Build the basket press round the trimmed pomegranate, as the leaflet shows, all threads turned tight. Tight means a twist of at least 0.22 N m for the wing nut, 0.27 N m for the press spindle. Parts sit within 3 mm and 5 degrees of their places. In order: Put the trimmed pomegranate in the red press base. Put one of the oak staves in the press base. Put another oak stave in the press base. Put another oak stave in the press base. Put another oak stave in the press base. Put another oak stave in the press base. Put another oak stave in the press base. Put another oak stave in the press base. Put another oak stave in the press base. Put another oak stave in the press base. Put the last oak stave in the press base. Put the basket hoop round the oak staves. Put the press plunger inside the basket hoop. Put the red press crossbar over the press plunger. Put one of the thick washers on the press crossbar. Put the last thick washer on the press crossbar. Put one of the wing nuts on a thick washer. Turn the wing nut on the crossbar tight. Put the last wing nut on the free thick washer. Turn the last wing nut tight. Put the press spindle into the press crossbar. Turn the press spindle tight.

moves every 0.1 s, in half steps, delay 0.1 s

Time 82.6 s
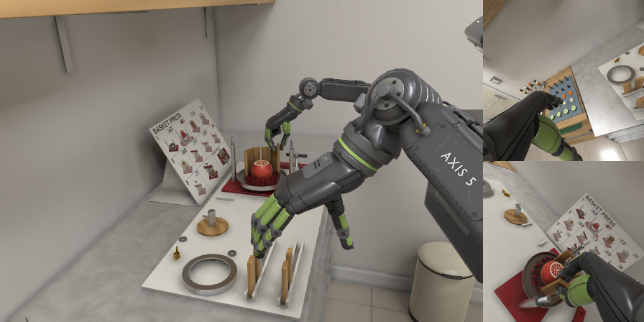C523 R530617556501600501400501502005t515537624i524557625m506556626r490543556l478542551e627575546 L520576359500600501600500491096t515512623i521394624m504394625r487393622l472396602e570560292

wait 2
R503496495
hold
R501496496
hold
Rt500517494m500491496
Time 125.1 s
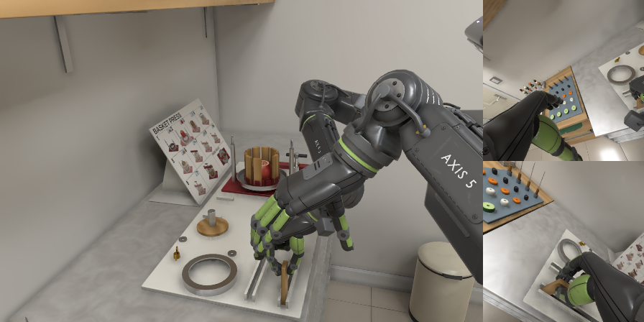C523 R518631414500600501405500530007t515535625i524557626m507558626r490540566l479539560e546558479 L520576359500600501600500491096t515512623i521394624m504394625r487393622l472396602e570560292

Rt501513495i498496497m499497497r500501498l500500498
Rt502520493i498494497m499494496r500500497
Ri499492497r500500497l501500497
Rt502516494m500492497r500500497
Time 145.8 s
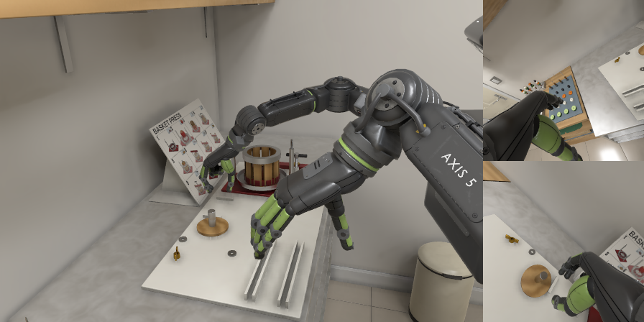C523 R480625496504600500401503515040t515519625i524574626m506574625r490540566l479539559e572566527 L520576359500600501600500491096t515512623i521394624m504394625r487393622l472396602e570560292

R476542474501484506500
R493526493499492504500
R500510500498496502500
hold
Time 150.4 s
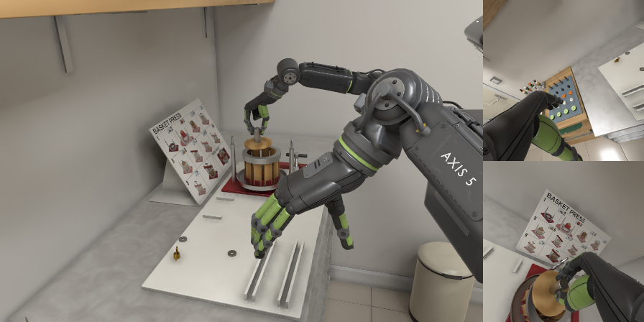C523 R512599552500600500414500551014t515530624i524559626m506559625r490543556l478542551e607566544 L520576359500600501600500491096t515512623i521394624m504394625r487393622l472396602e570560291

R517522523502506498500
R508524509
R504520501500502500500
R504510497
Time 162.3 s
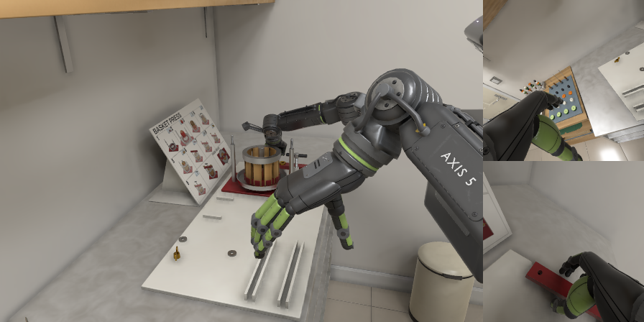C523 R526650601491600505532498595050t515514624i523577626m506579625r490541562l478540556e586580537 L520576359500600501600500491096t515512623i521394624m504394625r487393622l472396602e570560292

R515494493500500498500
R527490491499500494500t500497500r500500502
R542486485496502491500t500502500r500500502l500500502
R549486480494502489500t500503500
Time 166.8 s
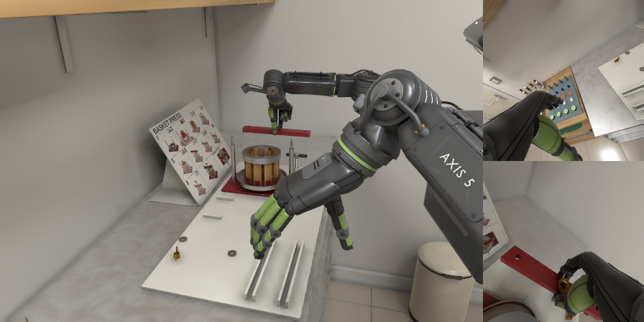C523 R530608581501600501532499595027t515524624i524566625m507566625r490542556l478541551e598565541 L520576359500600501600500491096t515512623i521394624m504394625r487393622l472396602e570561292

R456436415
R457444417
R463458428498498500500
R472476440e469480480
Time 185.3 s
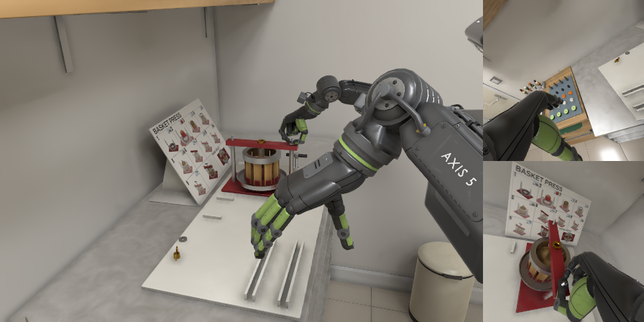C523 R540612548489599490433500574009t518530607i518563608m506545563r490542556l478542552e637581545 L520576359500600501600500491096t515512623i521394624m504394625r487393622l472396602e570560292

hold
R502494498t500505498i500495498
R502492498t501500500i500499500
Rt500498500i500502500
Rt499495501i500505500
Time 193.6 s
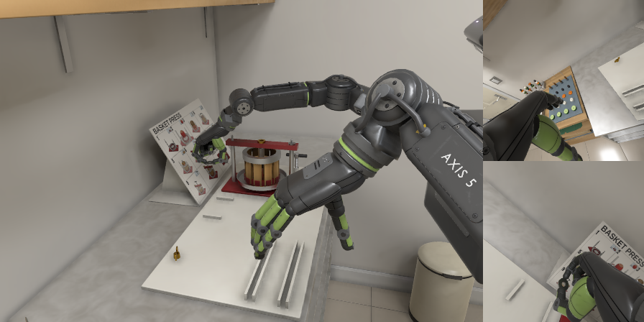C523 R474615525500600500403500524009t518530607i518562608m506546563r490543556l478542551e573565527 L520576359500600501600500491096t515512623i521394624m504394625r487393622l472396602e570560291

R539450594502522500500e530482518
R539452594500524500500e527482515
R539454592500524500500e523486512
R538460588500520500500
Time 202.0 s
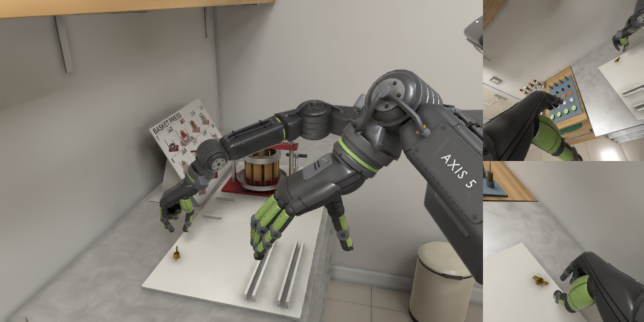C523 R454638464501600501400501500011t515528624i515565625m506543575r490540566l478539559e548575495 L520576359500600501600500491096t515512623i521394624m504394625r487393622l472396602e570560292

R498516490
R502504500
R503498504
hold
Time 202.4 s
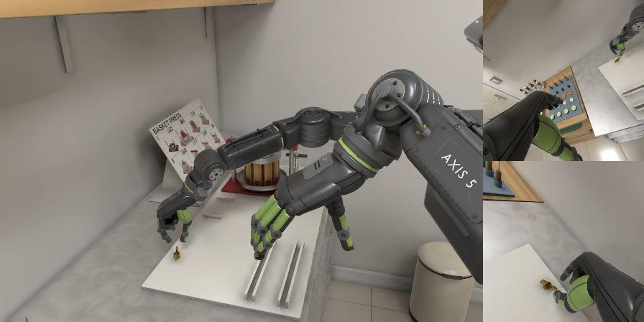C523 R453641461500600501400500498011t515528624i515565625m506543575r490540566l478539559e547578490 L520576359500600501600500491096t515512623i521394624m504394625r487393622l472396602e570560291

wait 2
R503496504
R503496505
Re499492496
hold
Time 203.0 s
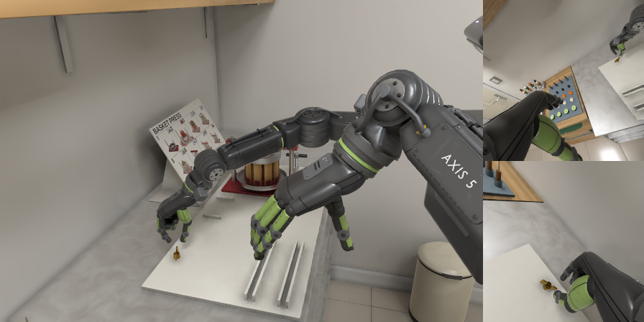C523 R453641461500600501400500498011t515528624i515565625m506543575r490540566l478539559e547578491 L520576359500600501600500491096t515512623i521394624m504394625r487393622l472396602e570560291

hold
hold
R504514501500498500500
R502528502t500505500i500497500
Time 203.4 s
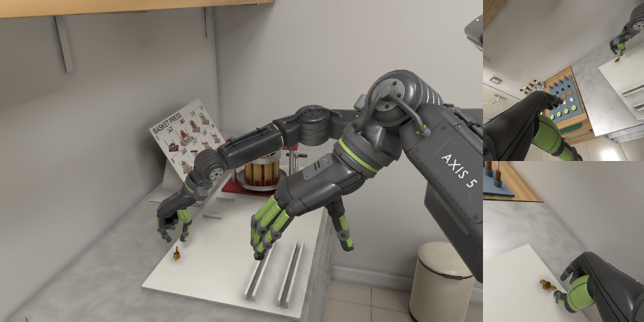C523 R453641461500600501400500498011t515528624i515565625m506543575r490540566l478539559e547577490 L520576359500600501600500491096t515512623i521394624m504394625r487393622l472396602e570560291

R502534502500498500500
R502530502i501496500
R502518502t500504500i501496500
Rt500504500i500496500
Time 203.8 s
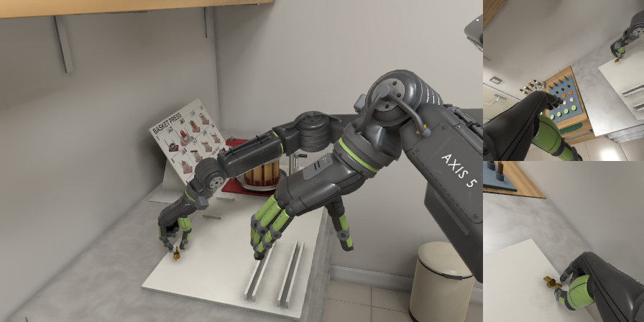C523 R453648462500600501400500496005t515533624i515562625m506543575r490540566l478539559e546581489 L520576359500600501600500491096t515512623i521394624m504394625r487393622l472396602e570560291

Rt500504500i500496500
Rt500504500i500496500
Rt500504500i501496500
Rt500504500i501496500
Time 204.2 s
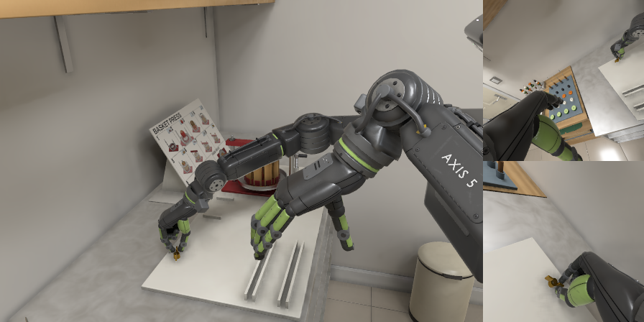C523 R453649461500600501400500496000t515537624i516557625m506543575r490540566l478539559e546582489 L520576359500600501600500491096t515512623i521394624m504394625r487393622l472396602e570560291

Rt500501500i501496500
Rt500504499i500496499m500500499
Rt501509497i501492497m500500497r500501498l501500498
Rt501513495i502489495r501500497
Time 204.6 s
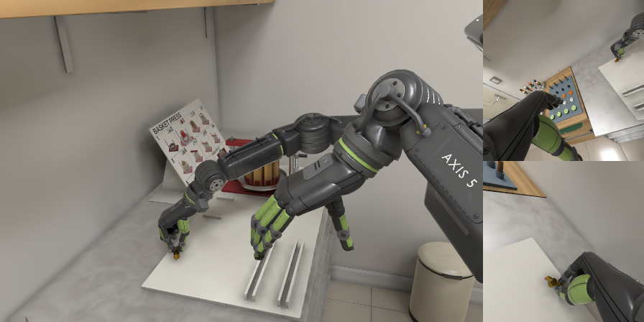C523 R453649462500600501400500496000t515538625i517554626m506543575r490540566l478539559e546582489 L520576359500600501600500491096t515512623i521394624m504394625r487393622l472396602e570560291

R504496501m500500497l501501497
R504486501t501513495i502488495m500500497r500500497
R503474505t501512496m500500497r500500497l501500498
R510458520500506500500m500500497r500500497l500500498
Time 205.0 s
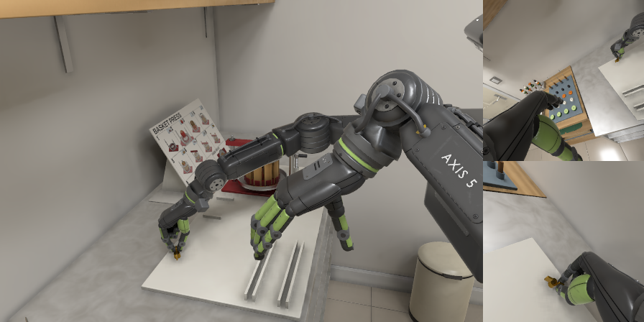C523 R453648462500600501400500496000t515541624i517554625m506543571r490540563l479540556e546582489 L520576359500600501600500491096t515512623i521394624m504394625r487393622l472396602e570560291

R518446539500512500500
R525438564500518500500m500500497r500500497l500500498
R531442575500518500500e526454558
R522462551500512500500m500500497r500501498l500501498e517472535
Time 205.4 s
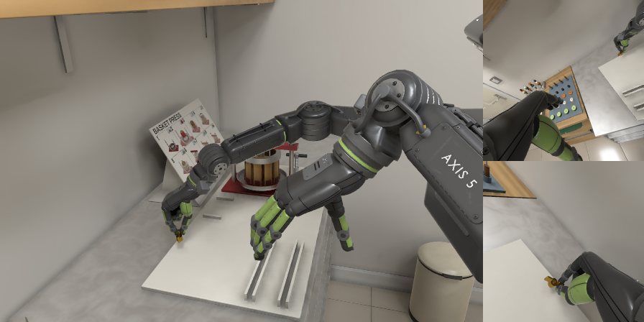C523 R456638469500600502400500504000t515540624i517554625m506544567r491540560l479540554e549575498 L520576359500600501600500491096t515512623i521394624m504394625r487393622l472396602e570560291

R510484518e504496509
Re497504496
R502500498500500498500t502512496m500501498r499501499l500501499
hold
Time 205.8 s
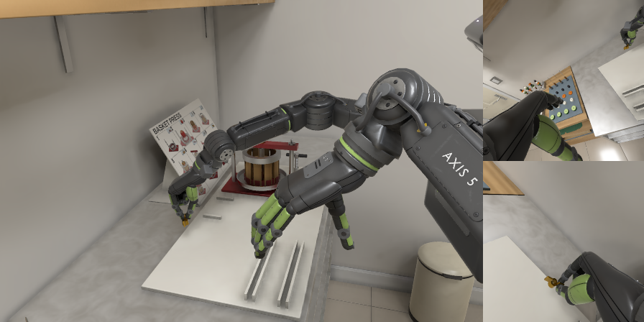C523 R458633476500600501400500510000t515540624i517554625m506544564r491541558l479541552e552571503 L520576359500600501600500491096t515512623i521394624m504394625r487393622l472396602e570560291

hold
R503496504r500501499
R502488520500504502500
R498462562500512502500
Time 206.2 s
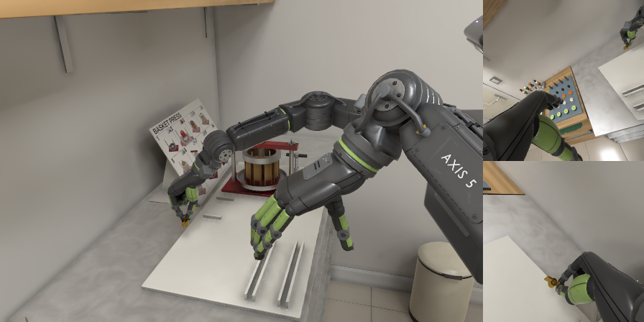C523 R458633476501600501400501510000t515540624i517554625m506545563r490541557l478542551e552571503 L520576359500600501600500491096t515512623i521394624m504394625r487393622l472396602e570560291

R500428620500524500500
R514396681500536500500e533484555
R539374727500546500500e553482569
R572368749500554500500e561476571
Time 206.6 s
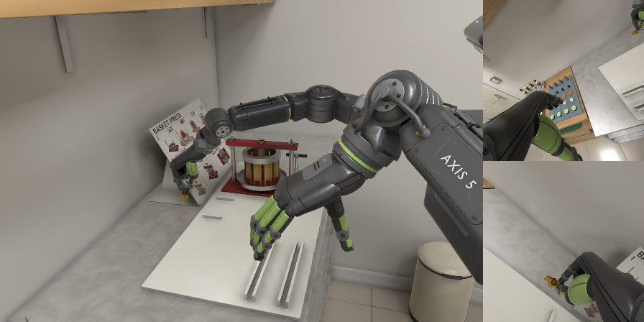C523 R459619500501600501404500527000t515540624i517554625m506545563r490542556l478542551e557567511 L520577359500600501600500491096t515512623i521394624m504394625r487393622l472396602e570560291

R601376739500554500500e567474568
R617398707500550500500e569480562
R614422663502542500500e563488551
R594446616502532500500e550494537
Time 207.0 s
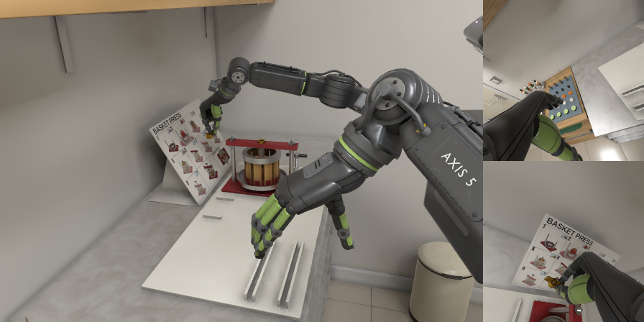C523 R479594550501600500421501561000t515540624i517554625m506545563r490542556l478542551e572562527 L520576359500600501600500491096t515512623i521394624m504394625r487393622l472396602e570561291

R563468569502520500500e533498522
R528484529
R507494503502502498500
hold
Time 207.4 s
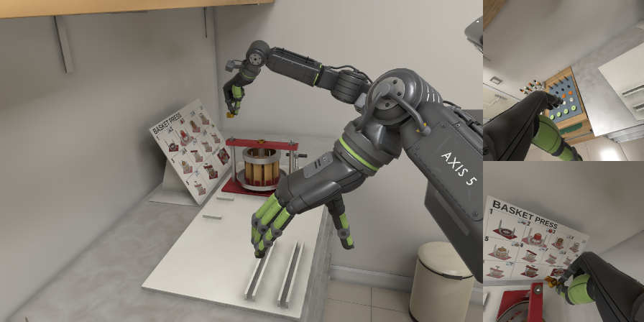C523 R494586568501600500432500574000t515540624i517554625m506545563r490542556l478542551e581562533 L520576359500600501600500491096t515512623i521394624m504394625r487393622l472396602e570560292

R501496496
hold
hold
hold
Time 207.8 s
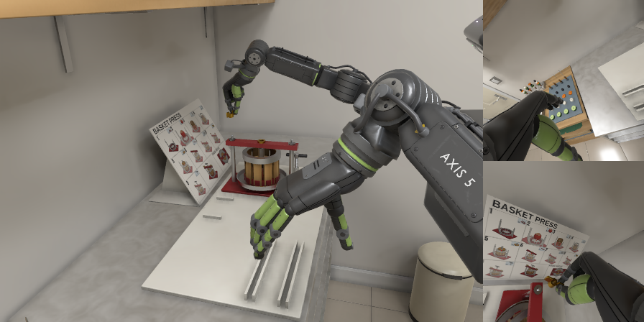C523 R493586567502600501432501574000t515540624i517554625m506545563r490542556l478542551e580561532 L520576359500600501600500491096t515512623i521394624m504394625r487393622l472396602e570560291

R501498496
hold
hold
hold
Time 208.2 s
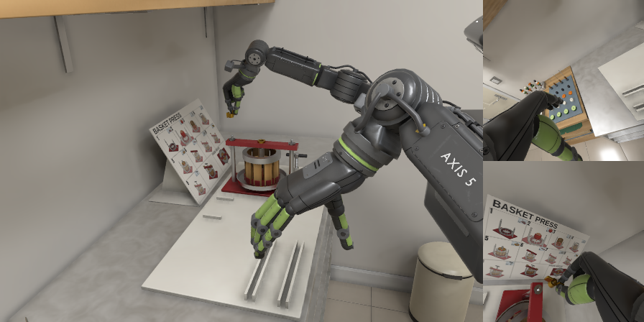C523 R493586567502600501432501574000t515540624i517554625m506545563r490542556l478542551e580561532 L520576359500600501600500491096t515512623i521394624m504394625r487393622l472396602e570560291

R504512497
R504530497
R504542499
R504546499
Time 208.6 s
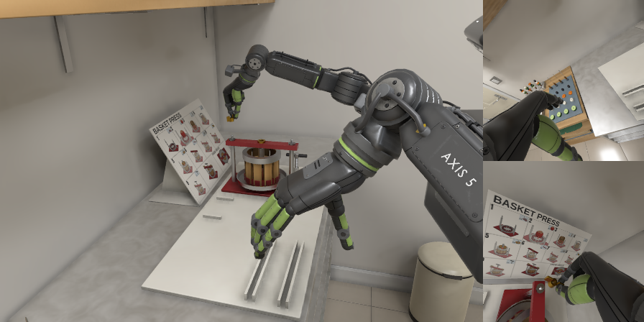C523 R493591567502600501432501574000t515540624i517554625m506545563r490542556l478542551e581563533 L520576359500600501600500491096t515512623i521394624m504394625r487393622l472396602e570560291

R502538498t503512496r500501499
R502526498
R504512497
hold
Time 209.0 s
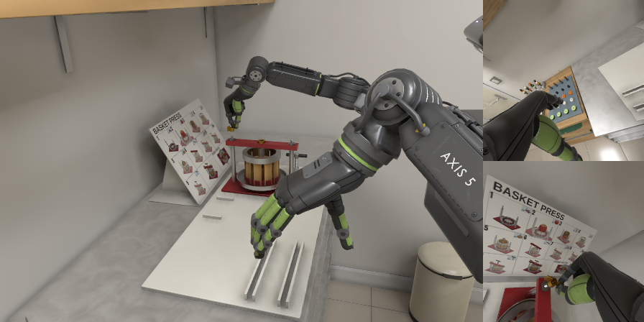C523 R494599567502600501432501574000t516540624i517554625m506545563r490543556l478542551e583567535 L520576359500600501600500491096t515512623i521394624m504394625r487393622l472396602e570560291

hold
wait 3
R500496498
hold
hold
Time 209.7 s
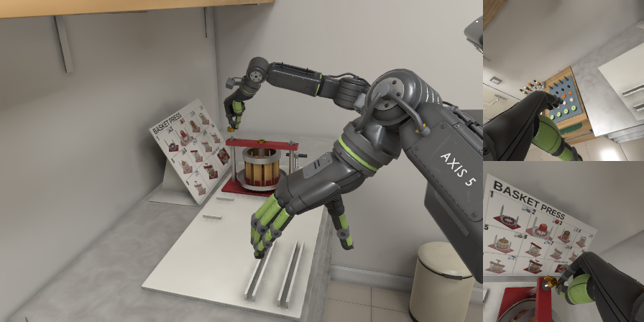C523 R493599567502600501432501574000t516540624i517554625m506545563r490543556l478542551e583567535 L520576359500600501600500491096t515512623i521394624m504394625r487393622l472396602e570560291

hold
R504496499504500507500
R506498499506500511500
R506500499504500507500
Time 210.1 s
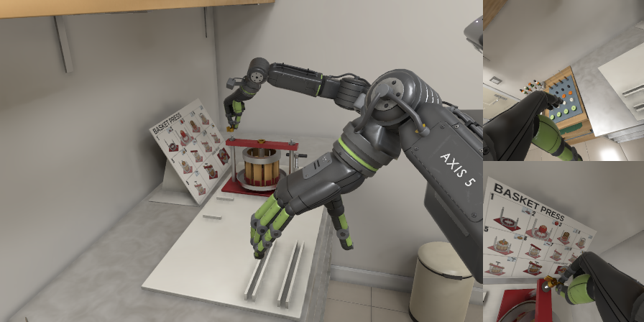C523 R493599567498600502432497574000t516540624i517554625m506545563r490543556l478542551e584568536 L520576359500600501600500491096t515512623i521394624m504394625r487393622l472396602e570560292

R504504497
R502508498
R502510498
R502506498
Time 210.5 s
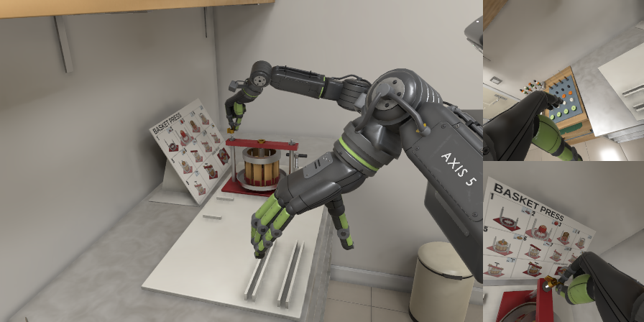C523 R493601567496600503432495573000t516540624i517554625m506545563r490543556l478542551e586569537 L520576359500600501600500491096t515512623i521394624m504394625r487393622l472396602e570560291

hold
hold
hold
R504504499
R504510499500500502500
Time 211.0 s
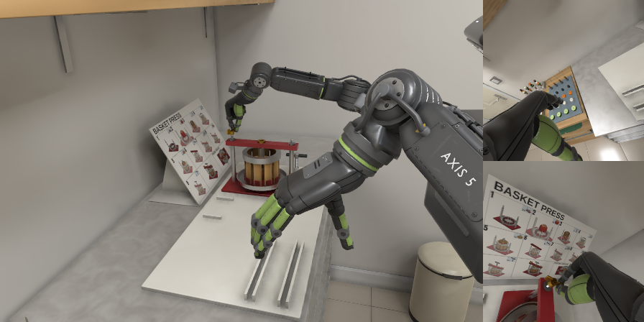C523 R493601567496600503432495573000t516540624i517554625m506545563r490543556l478542551e586570537 L520576359500600501600500491096t515512623i521394624m504394625r487393622l472396602e570560292

R504514499
R502512498
R502506498
hold
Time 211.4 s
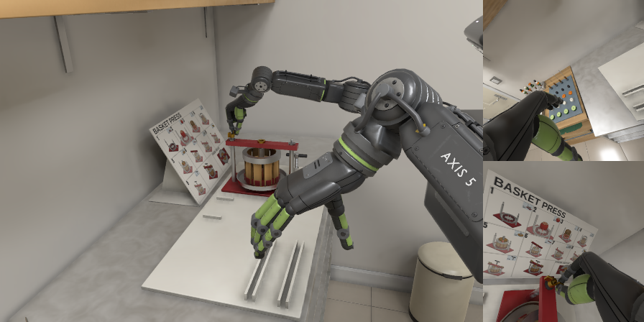C523 R494605567496600503432495573000t516540624i517554625m506545563r490543556l478542551e588571538 L520576359500600501600500491096t515512623i521394624m504394625r487393622l472396602e570560292

hold
R502500498t502509497i501491497
R503500495t500503499i500497499
R503500495498500498500t500499500i500501500
R499500494t500496500i500503500
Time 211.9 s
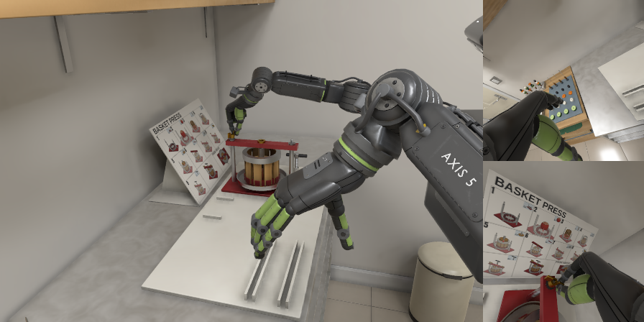C523 R494605567496600503432494573000t516540624i516556626m506545563r490543556l478542551e588571538 L520576359500600501600500491096t515512623i521394624m504394625r487393622l472396602e570560292

R495498493499500496500t501494500i500504499
R488494490499500494500t500483500i499517499m500499505r500498504l501498502
R477492488497500495500t500481500i499518500m500499504r500499503l501497503
R469494488497500495500t499485500m500499508r500498506l500499504
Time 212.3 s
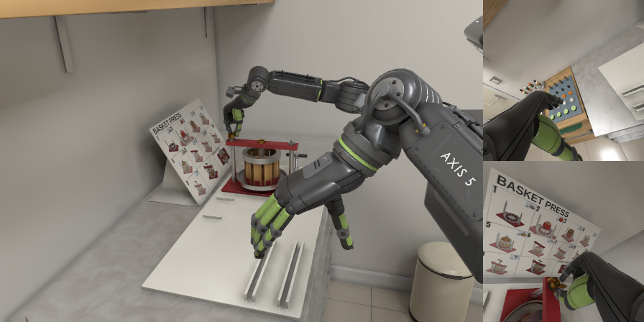C523 R492605566499600502432498574012t516528624i516567625m506544566r490541558l479540552e585571536 L520576359500600501600500491096t515512623i521394624m504394625r487393622l472396602e570560292

R464496493t499493500m500500506r500499504l500499503
R463496499m500500506
R465496511r500500502l500500502
R471496520i499500500r500500502l500500502
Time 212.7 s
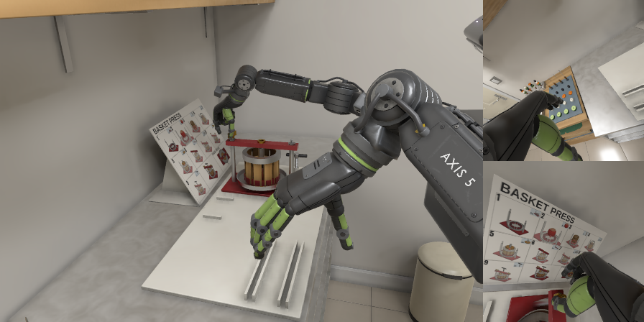C523 R483605565502600500432501574028t514516624i516575625m506543573r490540562l478539556e574569529 L520576359500600501600500491096t515512623i521394624m504394625r487393622l472396602e570560292

R483496528t501503500r500500502
R497498535t501505499r500500502l501500502
R511498536t501506499r500500502
R525498532
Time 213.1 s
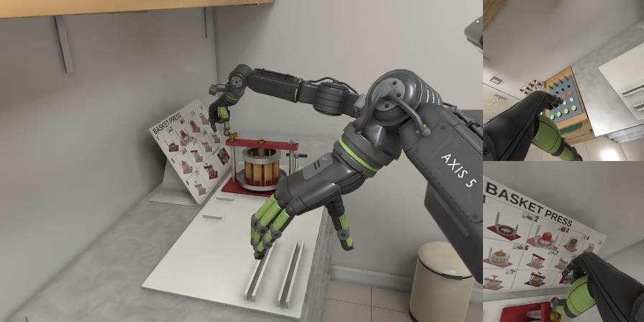C523 R480605571502600500432501573029t516516624i515576625m506543574r490540565l479539558e565567521 L520576359500600501600500491096t515512623i521394624m504394625r487393622l472396602e570560291

R537498521t498505500l500500501
R544500506e562506555
R543500489
R536500476t496498500
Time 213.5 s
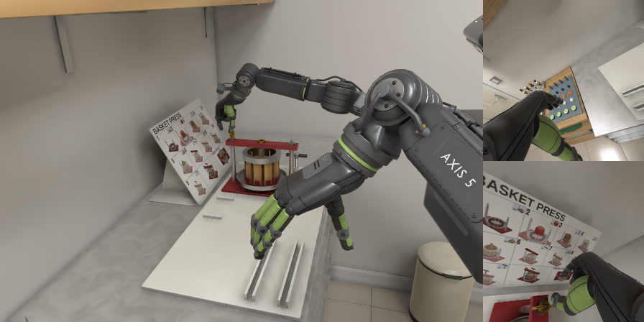C523 R487604574501600501432500574021t518523624i515576625m506543574r490540566l479539560e572568528 L520576359500600501600500491096t515512623i521394624m504394625r487393622l472396602e570560291

R522500465t496496500
R506500460t497494501
R490500461t498492501
R477498466t500492501
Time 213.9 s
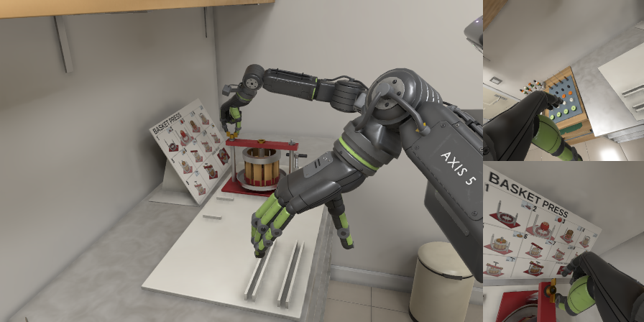C523 R490605568501600501432500574022t512523624i515576625m506543574r490540566l479539560e580569533 L520576360500600501600500491096t515512623i521394624m504394625r487393622l472396602e570560292

R467498478t502493500
R464498491t505496500
R465496509t506499500
R472496522t507502500
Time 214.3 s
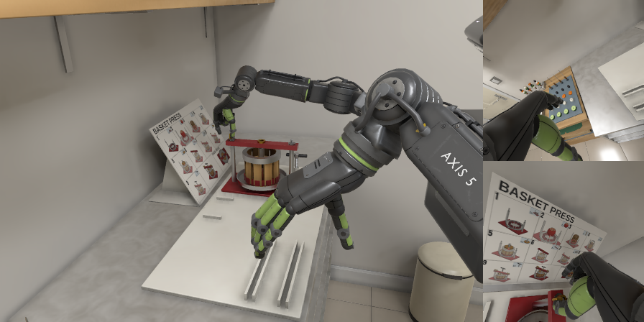C523 R483605565502600500432501574032t511512624i515576625m506543574r490540566l479539560e574569529 L520576359500600501600500491096t515512623i521394624m504394625r487393622l472396602e570560292

R486496531t505505500
R501496536t503507500
R517496533t501508500
R530498527t499509500
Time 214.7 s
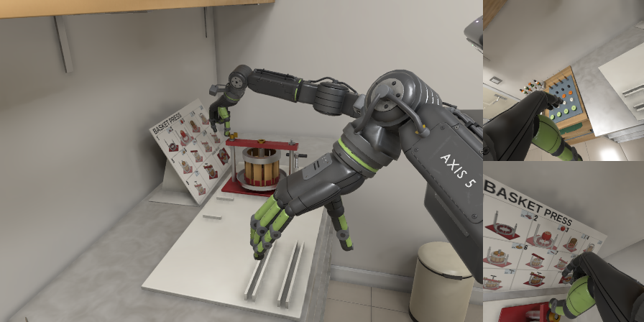C523 R481605572501600500432501573031t518514624i515576625m506543574r490540566l479539560e565567521 L520576359500600501600500491096t515512623i521394624m504394625r487393622l472396602e570560291

R540498516
R544498504t496505500
R540500486t494502500
R531502471t494498500
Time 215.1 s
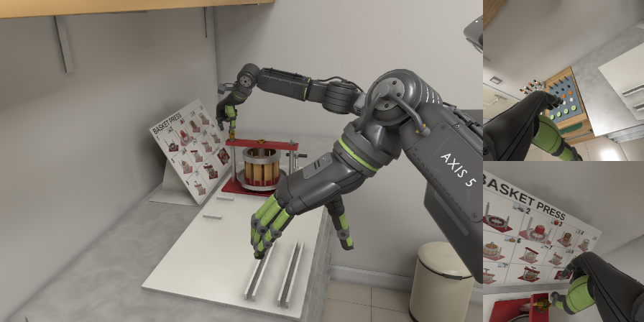C523 R487604574501600501432500574020t519524624i515576625m506543574r490540566l479539560e573569529 L520576359500600501600500491096t515512623i521394624m504394625r487393622l472396602e570560291

R517502464t494495500
R502500459t496493500
R486498462t499492500
R474496471t502492501e472492481
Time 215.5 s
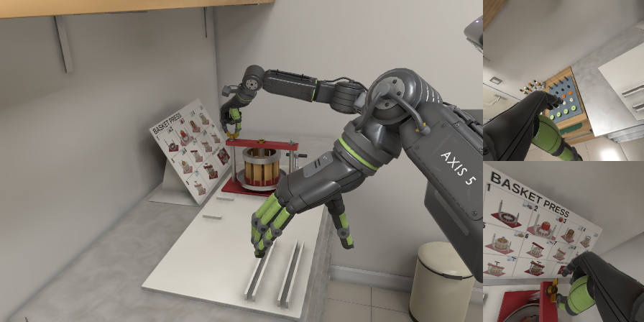C523 R490605567501600501433500574022t511523624i515576625m506543574r490540566l479539560e580570533 L520576360500600501600500491096t515512623i521394624m504394625r487393622l472396602e570560292

R466496484t504493501e460488471
R461496498t505496501
R466496513t506500500
R476496525t506503500
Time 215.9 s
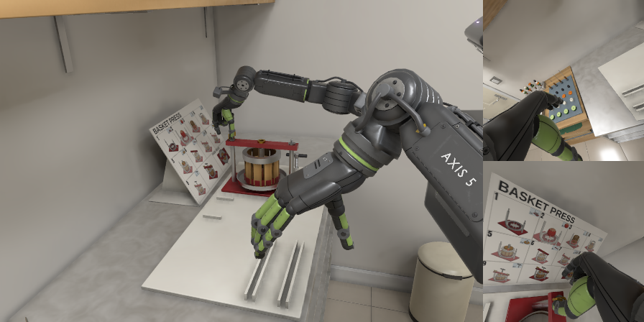C523 R483605566502600500432501573033t512512625i515576625m506543574r490540566l479539560e573569528 L520576359500600501600500491096t515512623i521394624m504394625r487393622l472396602e570561292

R493498534t505506500
R507498537t503507500
R523496532t501508500
R533496524t498508499
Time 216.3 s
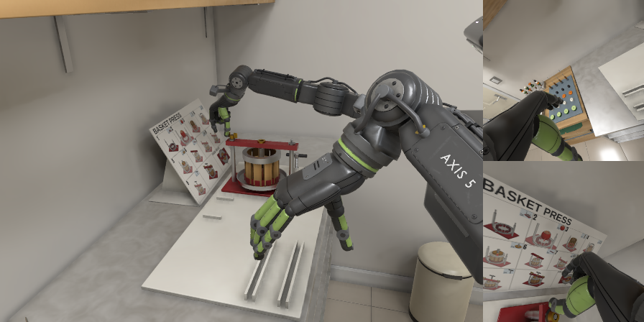C523 R481605572501600500432501573030t519514625i515576625m506543574r490540566l479539560e565567521 L520576359500600501600500491096t515512623i521394624m504394625r487393622l472396602e570561292

R541498510t496507499
R542500498
R537500482t494501500
R528500468t494497500
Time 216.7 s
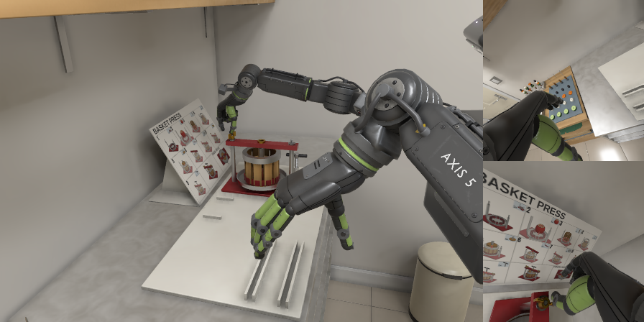C523 R488605574501600501432500574020t518525624i515576625m506543574r490540566l479539560e575569529 L520576359500600501600500491096t515512623i521394624m504394625r487393622l472396602e570561291

R512500459t495494501
R496500460t497492501
R481498465t500491501
R468498474t502492501
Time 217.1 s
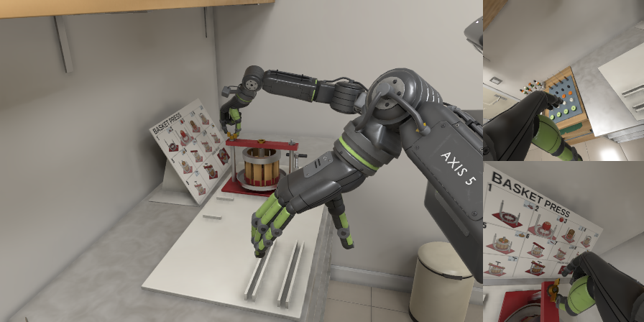C523 R489605567501600501433500574023t511522624i515576625m506543574r490540566l479539560e580570533 L520576360500600501600500491096t515512623i521394624m504394625r487393622l472396602e570561292

R463496489t504494501
R462496504t505498501
R469496518t506501500
R481496528t506504500
